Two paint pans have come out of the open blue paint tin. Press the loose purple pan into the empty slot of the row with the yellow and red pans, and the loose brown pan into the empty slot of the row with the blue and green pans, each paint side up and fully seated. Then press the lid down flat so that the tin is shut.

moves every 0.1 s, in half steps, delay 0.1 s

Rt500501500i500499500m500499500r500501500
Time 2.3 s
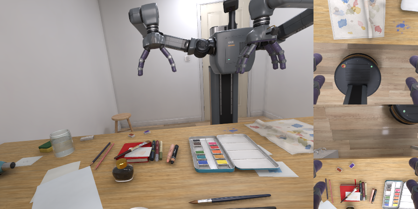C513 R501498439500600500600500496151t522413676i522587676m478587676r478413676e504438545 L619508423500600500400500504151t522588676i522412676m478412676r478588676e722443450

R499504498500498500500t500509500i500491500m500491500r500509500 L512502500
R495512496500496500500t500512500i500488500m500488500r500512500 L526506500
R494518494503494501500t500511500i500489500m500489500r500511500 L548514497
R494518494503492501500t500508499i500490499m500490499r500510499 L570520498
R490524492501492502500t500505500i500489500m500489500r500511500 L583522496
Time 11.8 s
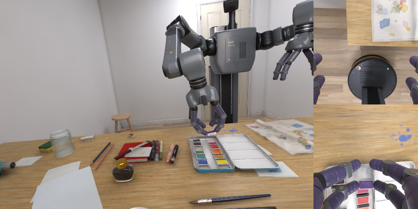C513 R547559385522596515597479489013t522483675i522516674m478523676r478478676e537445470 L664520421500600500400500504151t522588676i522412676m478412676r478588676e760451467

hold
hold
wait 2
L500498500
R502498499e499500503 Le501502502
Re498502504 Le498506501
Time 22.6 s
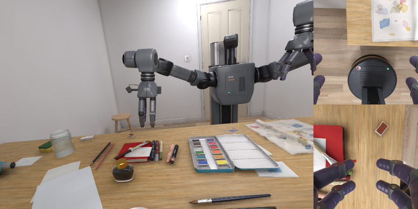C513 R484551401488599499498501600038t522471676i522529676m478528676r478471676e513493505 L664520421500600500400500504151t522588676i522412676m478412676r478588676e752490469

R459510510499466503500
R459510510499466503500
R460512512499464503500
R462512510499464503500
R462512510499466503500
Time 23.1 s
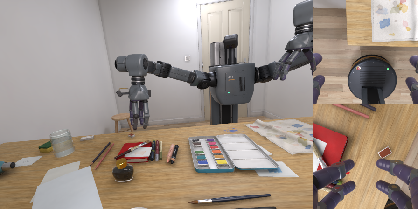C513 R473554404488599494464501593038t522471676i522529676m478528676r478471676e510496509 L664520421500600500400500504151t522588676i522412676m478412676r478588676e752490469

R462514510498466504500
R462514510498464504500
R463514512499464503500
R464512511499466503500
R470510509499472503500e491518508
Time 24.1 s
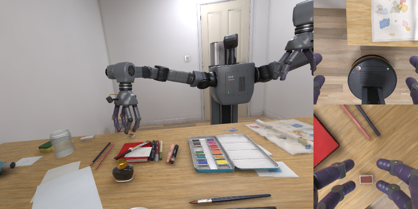C513 R458559408489599488425500566038t522471676i522529676m478528676r478471676e506503513 L664520421500600500400500504151t522588676i522412676m478412676r478588676e752490469

R500512500
R500524500
R500528500
R500526500
R500524500
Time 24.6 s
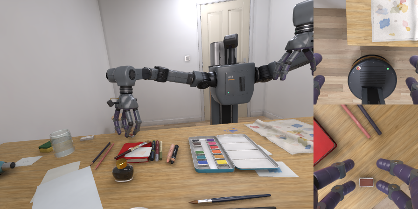C513 R458564408489599488425500567038t522471676i522529676m478528676r478471676e506504514 L664520421500600500400500504151t522588676i522412676m478412676r478588676e752490469

R500520500
R500510500
hold
R498506501
hold
Rt500504500i500497500m500496500r500504500
R498502501t500512500i500489500m500489500r500511500
R498500501t500501500i500499500m500498500r500502500
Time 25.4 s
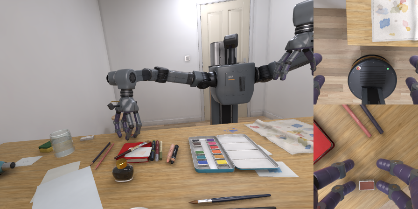C513 R458567408489599488425500567035t522473676i522527676m478527676r478472676e505505514 L664520421500600500400500504151t522588676i522412676m478412676r478588676e752490469

R500500500498498501500t500503499i500495499m500495499r500505499
Rt500501499i500497499m500496499r500505499
R500500500500500500500t500505499i500494499m500494499r500506499
hold
hold
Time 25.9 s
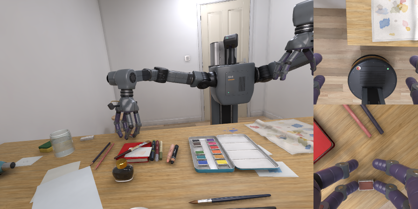C513 R458567408489599487425500566021t522480675i522520675m478523676r478477676e505505514 L664520421500600500400500504151t522588676i522412676m478412676r478588676e752490469

Rm500495499
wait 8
R500496500
R500490500
R500482500
R500474500
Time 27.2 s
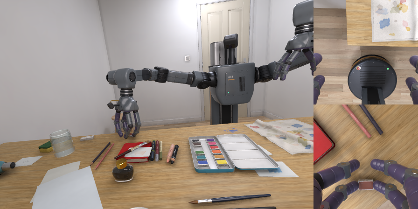C513 R458565408489599487425500566017t522481675i522518675m478522676r478477676e505504514 L664520421500600500400500504151t522588676i522412676m478412676r478588676e752490469

R501472502
R501476502
R500486500
hold
hold
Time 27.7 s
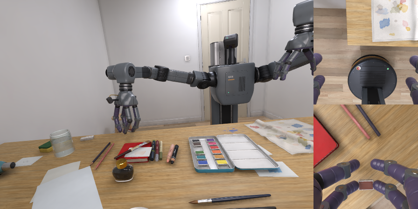C513 R458560408489599487425500566017t522481675i522518675m478522676r478477676e506503514 L664520421500600500400500504151t522588676i522412676m478412676r478588676e752490469

hold
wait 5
R515494490501496502500
R534486478501492502500
R557478466500488504500
R573474455502484506500
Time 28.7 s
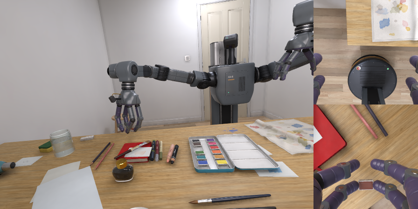C513 R463558405488598487422499563017t522481675i522518675m478522676r478477676e507501513 L664520421500600500400500504151t522588676i522412676m478412676r478588676e752490469

R581470448502480506500e520478468
R586472445504478507500e525478465
R589480445504478507500e527476461
R589484445502480506500e528476458
R590490447502480506500e530480457
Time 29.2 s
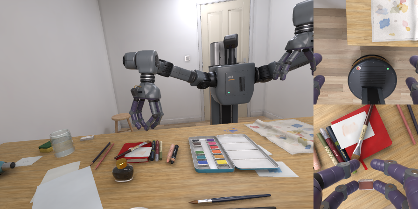C513 R488551388483598487411491545017t522481675i522518675m478522676r478477676e514493502 L664520421500600500400500504151t522588676i522412676m478412676r478588676e752490469

R590494444502478506500
R590502444502478506500
R589508445503478505500
R590514447503478505500
R588518448502478506500
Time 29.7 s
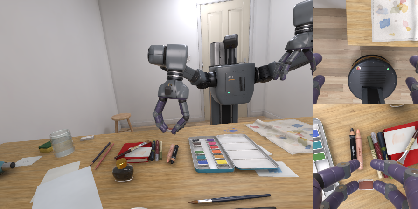C513 R510552375481597487405485528017t522481675i522518675m478522676r478477676e523490491 L664520421500600500400500504151t522588676i522412676m478412676r478588676e752490469

R585520450502480506500
R575520454502482506500e538508456
R557516466500486504500
R536512479499490503500
R515504490
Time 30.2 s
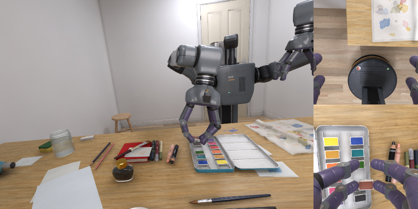C513 R530557363478596486403479511017t522481675i522518675m478522676r478477676e534490478 L664520421500600500400500504151t522588676i522412676m478412676r478588676e752490469

R505498497
R500498500
hold
hold
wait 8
R500512500
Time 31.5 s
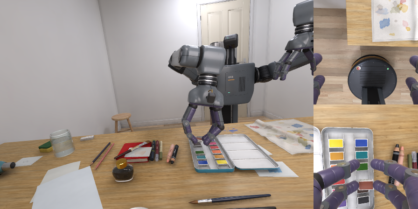C513 R531557362478596485403479510017t522481675i522518675m478522676r478477676e535490478 L664520421500600500400500504151t522588676i522412676m478412676r478588676e752490469

R502524499500502500500
R501530497
R501528497500502500500
R500522500
R501514502
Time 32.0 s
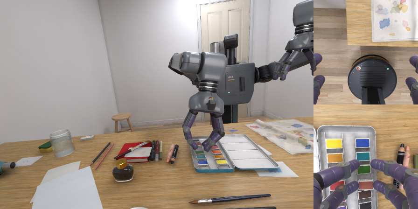C513 R531563361477596485403479512017t522481675i522518675m478522676r478477676e535492477 L664520421500600500400500504151t522588676i522412676m478412676r478588676e752490469

R503508501
R504504500
hold
hold
hold
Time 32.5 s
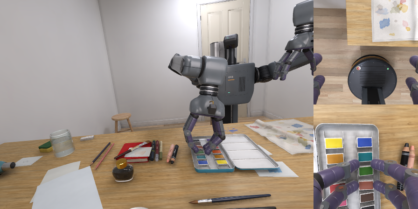C513 R532565362477596485403479512017t522481675i522518675m478522676r478478676e535492476 L664520421500600500400500504151t522588676i522412676m478412676r478588676e752490469

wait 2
Rt500498500i500502500m500497499r500503499
Rt500495501i500505501m500500499r500499500
Rt500494501i500507501m500503500r500497500
Rt500495501i500506501r500497500
Rm500503500
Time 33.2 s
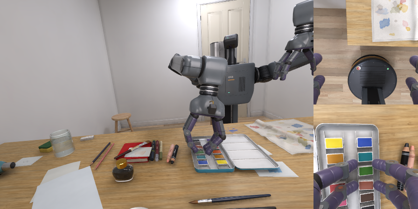C513 R532565362477596485403479512025t522477675i522522675m478524676r478476676e535492476 L664520421500600500400500504151t522588676i522412676m478412676r478588676e752490469

R500498500499500498500m500501500
R496494500499500487500r500498500
R493490500498500475500
R491492501496500472500
R496494500496498472500r500501500
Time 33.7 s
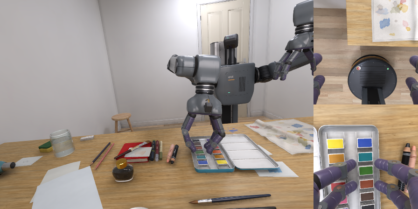C513 R531564361487598484401489512031t522475676i522525676m478526676r478474676e532494478 L664520421500600500400500504151t522588676i522412676m478412676r478588676e752490469

R504496500498498471500r500501500
R512496500497498473500
R514498500499498484500
R521498499
R518504498
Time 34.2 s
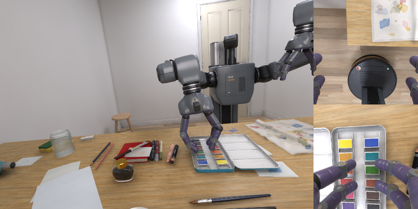C513 R533563361510598482401512510031t522475676i522525676m478526676r478475676e528499480 L664520421500600500400500504151t522588676i522412676m478412676r478588676e752490469

R509508499
hold
R500502500
R500492500
R498482501499500503500
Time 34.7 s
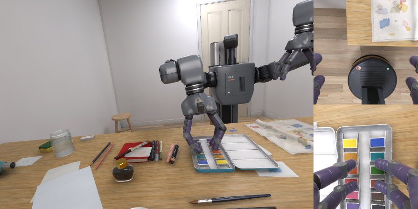C513 R536563361510598482401512510031t522475676i522525676m478525675r478475676e528499479 L664520421500600500400500504151t522588676i522412676m478412676r478588676e752490469

R487474501499500510500
R478472502501500516500
R478476502503500515500
R482486502502500511500e503498498
R489494502500500507500
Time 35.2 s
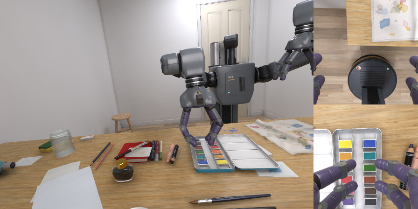C513 R532558361501599483401503510031t522475676i522525676m478525676r478475676e530495479 L664520421500600500400500504151t522588676i522412676m478412676r478588676e752490469

hold
hold
hold
R516496499492500503500t500502499i500498499m500497499r500502499
R534494502483498506500t500508498i500489497m500488497r500511497
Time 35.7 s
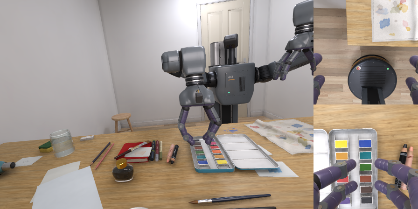C513 R530557362498598483401500510031t522475676i522525676m478525676r478475676e530495479 L664520421500600500400500504151t522588676i522412676m478412676r478588676e752490469

R551490505475498509500t500503499i500497499m500496499r500504499
R561490506470498509500t500509497i500488496m500488496r500512496
R566492507469496511500t500498501i500504502m500505502r500496502
R565496508469496511500t500497502m500505502
R564496507468496509500
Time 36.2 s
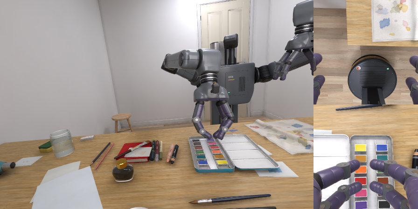C513 R544555362490591460401493509014t522482673i522516673m478515673r478484673e523489491 L664520421500600500400500504151t522588676i522412676m478412676r478588676e752490469

R564500507469496511500t500498501e490488525
R566502507469496511500
R566506507469494511500
R566506507467494512500
R565510508467496512500
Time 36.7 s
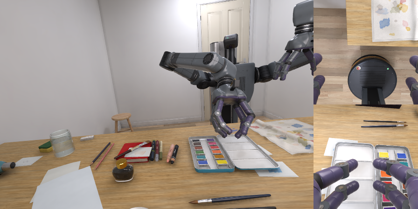C513 R562555363484573434401486508025t522478676i522522676m478522676r478478676e522484497 L664520421500600500400500504151t522588676i522412676m478412676r478588676e752490469

R564514507469498511500e526478485
R561514506470498509500e518498476
R548514505475498509500e507516474
R535510503481498507500e505514478
R520504501489498502500
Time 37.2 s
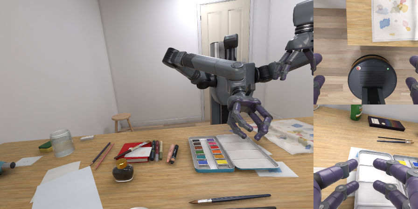C513 R578557364480550416403479510026t522478676i522522676m478522676r478478676e527481493 L664520421500600500400500504151t522588676i522412676m478412676r478588676e752490469

R508500502496500500500
hold
hold
R497510499t500504500i500496500m500496500r500504500
R498518501t500505500
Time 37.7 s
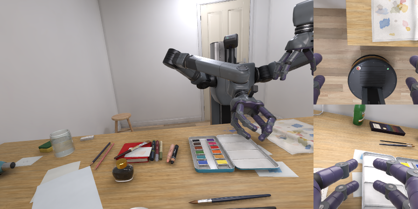C513 R581558364480546413403478511026t522478676i522522676m478522676r478478676e528482491 L664520421500600500400500504151t522588676i522412676m478412676r478588676e752490469

R500522500t500505500i500495500m500495500r500505500
R500520500t500505500i500495500m500495500r500505500
R500514500t500505500i500495500m500495500r500505500
R500510500t500505500i500495500m500495500r500505500
R500506500t500505500i500495500m500495500r500505500
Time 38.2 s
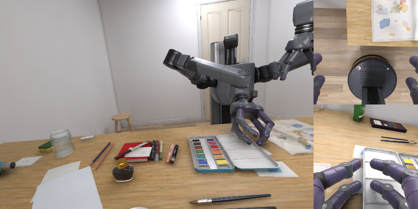C513 R580563364480546413403478511012t522485676i522516676m478516676r478484676e528484489 L664520421500600500400500504151t522588676i522412676m478412676r478588676e752490469

R500504500t500505500i500495500m500495500r500505500
Rt500505500i500495500m500495500r500501500
Rt500505500i500495500m500495500r500499500
Ri500495500m500495500
R500502500t500502498i500496498m500496498r500505498
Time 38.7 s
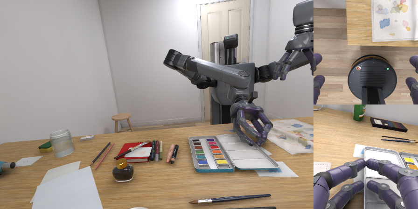C513 R581563364480546413403478511000t522493676i522510676m478509676r478487676e528484489 L664520421500600500400500504151t522588676i522412676m478412676r478588676e752490469

Rt500502498r500506498
hold
Rt500504499i500496498m500496498r500507498
R498500501m500496499r500506499
R498492501500500493500
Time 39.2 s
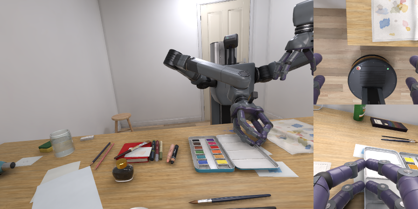C513 R581564364480546413403478511000t522493676i522509675m478508675r478489675e528484489 L664520421500600500400500504151t522588676i522412676m478412676r478588676e752490469

R496482500498500482500
R493472500497500473500r500505498
R489468502496498472500
R491474501497498476500
R493482500498500482500t500502499
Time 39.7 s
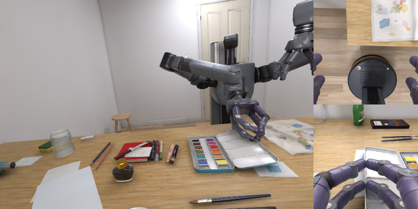C513 R579558364489547412401497511000t522493676i522509675m478508676r478490676e522486495 L664520421500600500400500504151t522588676i522412676m478412676r478588676e752490469

R496492500499500491500
hold
R500500500500500500500
hold
R500498500501500497500
R496492500502500492500i500496499
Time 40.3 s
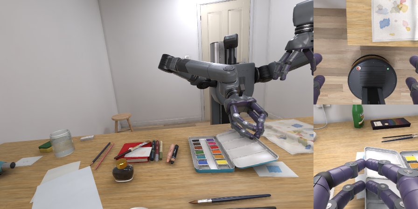C513 R579556364492547412401504511000t522493676i522509675m478509676r478490676e519488498 L664520421500600500400500504151t522588676i522412676m478412676r478588676e752490469

R491484501502500484500
R486478500504498476500
R481474500504498469500
R477472501503498465500
R474474500505498463500
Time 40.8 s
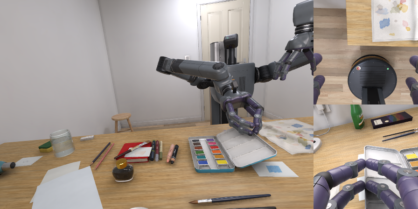C513 R575551364503550413403524511000t522493676i522509676m478508676r478490676e512493506 L664520421500600500400500504151t522588676i522412676m478412676r478588676e752490469

R474474500503496465500e469546534
R472478501503496465500
R469480501503496465500i500497498
R469480501503494465500
R469482501503494465500
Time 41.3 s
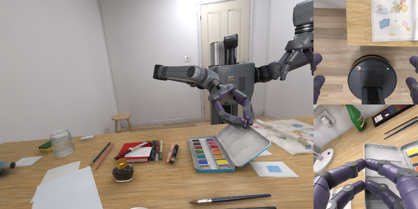C513 R569545365522549416417554510000t522493676i522509676m478508676r478490676e505505515 L664520421500600500400500504151t522588676i522412676m478412676r478588676e752490469

R467486500502494466500t500502499
R465488501502494466500
R465490501501494464500
R465492501499492465500
R466494503499492465500
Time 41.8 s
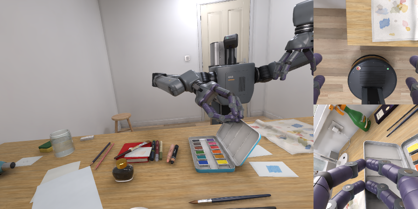C513 R561541365540542418436576508000t522493676i522509675m478508676r478490676e502515520 L664520421500600500400500504151t522588676i522412676m478412676r478588676e752490469

R466498503499494465500e496518517
R466500503499494465500
R466502503499492465500
R466506503499492465500
R468506502497494466500e500506504
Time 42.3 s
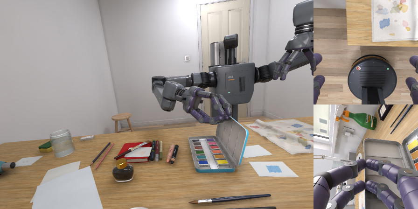C513 R552540365557526422463593505000t522493676i522509675m478508676r478490676e501521523 L664520421500600500400500504151t522588676i522412676m478412676r478588676e752490469

R469508503496496467500e502500499
R478506502497498473500
R485506503498500482500
R494502502499500491500
hold
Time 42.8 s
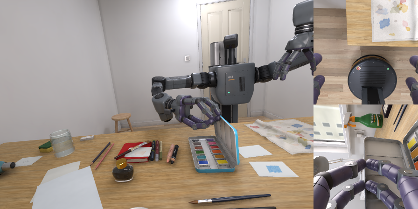C513 R544541366564508424489599501000t522493676i522509675m478508676r478490676e501523523 L664520421500600500400500504151t522588676i522412676m478412676r478588676e752490469

hold
hold
hold
hold
R500496500501500509500t500500499i500498499m500498498r500503498
R500494500501500521500t500492500i500506500m500505500r500496500
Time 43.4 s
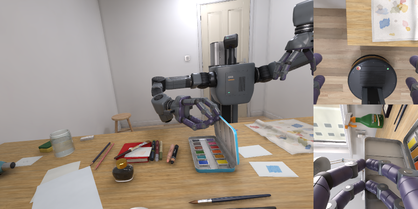C513 R544541366564508424490599501000t522493676i522509675m478508676r478490676e501523523 L664520421500600500400500504151t522588676i522412676m478412676r478588676e752490469

R498492501502498529500t500484500i500514501m500513500r500488500
R498490501506498534500t500483501i500516501m500515501r500485501
R499490498506496534500
R499494498506496534500m500507500
R499496498508494535500t500499500i500502500r500498500
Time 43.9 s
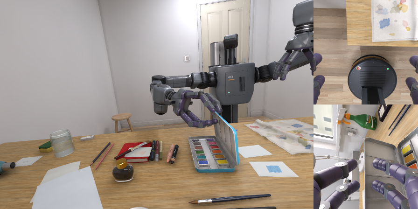C513 R544539366561526425464593504028t522476676i522523676m478522676r478477676e501519523 L664520421500600500400500504151t522588676i522412676m478412676r478588676e752490469

R499494498508494535500
R496498500508494535500t500501500i500499500
R491502501508496535500
R486504500507498536500
R479508501507498536500e512458492
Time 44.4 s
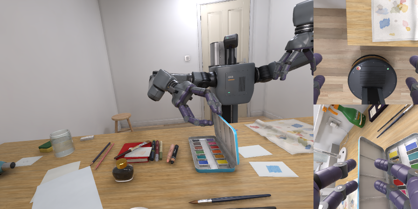C513 R542540366551550430435576507030t522475676i522525676m478525676r478475676e503510519 L664520421500600500400500504151t522588676i522412676m478412676r478588676e752490469

R469518503503500534500
R460530504501502531500r500504499
R461546506499504524500r500507499
R467560504499504517500r500511499
R478566502500502512500r500511499
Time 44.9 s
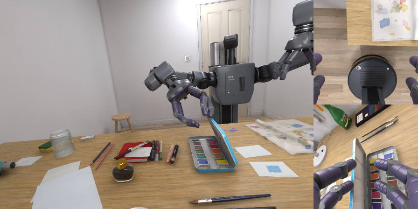C513 R532545368533563430416554509030t522475676i522524676m478525676r478472676e504506520 L664520421500600500400500504151t522588676i522412676m478412676r478588676e752490469

R483534499498502508500r500502500
R488530503502500506500
R488534503506498506500r500497500
R486536497513494509500
R487528494518492512500
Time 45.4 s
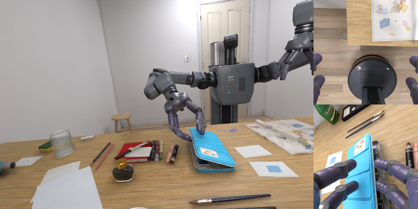C513 R527556368529566430413549509029t522475676i522524676m478525676r478477676e503507520 L664520421500600500400500504151t522588676i522412676m478412676r478588676e752490469

R490512492519492519500
R490500492519494526500
R491492489521496529500
R493490485522498531500
R494490483521498529500
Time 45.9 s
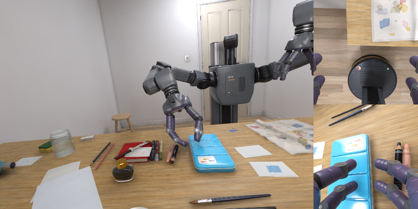C513 R523559366517583447404527511030t522475676i522524676m478525676r478475676e513492505 L664520421500600500400500504151t522588676i522412676m478412676r478588676e752490469

R495492484521496529500
R493496485518496529500
R494502487515498524500
R496510491509500513500
R497514495503500505500
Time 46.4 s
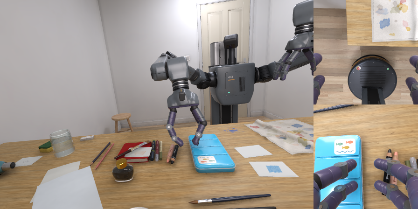C513 R521559362498592461401503511030t522475676i522524676m478525676r478475676e524485494 L664520421500600500400500504151t522588676i522412676m478412676r478588676e752490469

R497510499
hold
Rr500500501
hold
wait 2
R498488501t500492500i500508500m500508500r500490501
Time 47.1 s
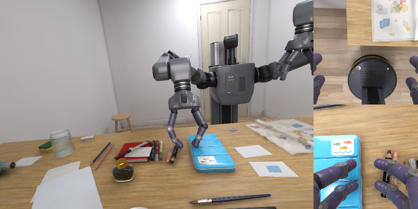C513 R521560362496593463401501511030t522475676i522524676m478525676r478476676e525485492 L664520421500600500400500504151t522588676i522412676m478412676r478588676e752490469

R498470501t500484500i500517500m500516500r500479501
R500448504t500481500i500519500m500519500r500478500
R500434512r500487500
R501426528m500507500
R503426546
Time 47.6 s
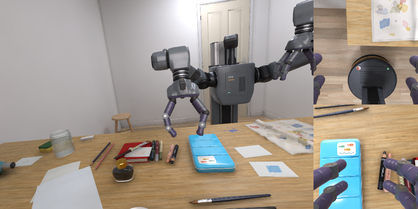C513 R521548364496593463401500511067t522456676i522543676m478543676r478455676e525482494 L664520421500600500400500504151t522588676i522412676m478412676r478588676e752490469

R504430554
R504438554i500501500
R503454541
R502470525
R500488512
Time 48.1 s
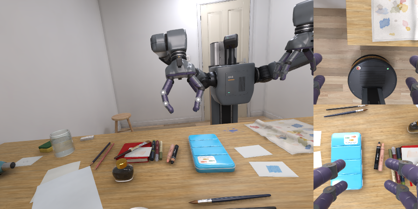C513 R521532376496592462401500510069t522455676i522544676m478544676r478455676e522476507 L664520421500600500400500504151t522588676i522412676m478412676r478588676e752490469

hold
hold
hold
hold
hold
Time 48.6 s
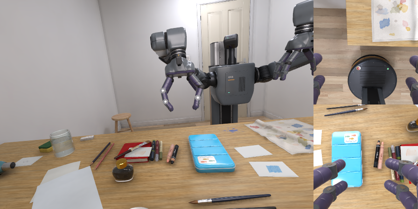C513 R521531377496593463401500511070t522455676i522544676m478544676r478455676e522475508 L664520421500600500400500504151t522588676i522412676m478412676r478588676e752490469

hold
hold
hold
hold
hold
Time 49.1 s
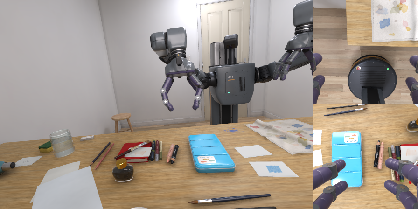C513 R521531377496593463401500511070t522455676i522544676m478544676r478455676e522475508 L664520421500600500400500504151t522588676i522412676m478412676r478588676e752490469

done
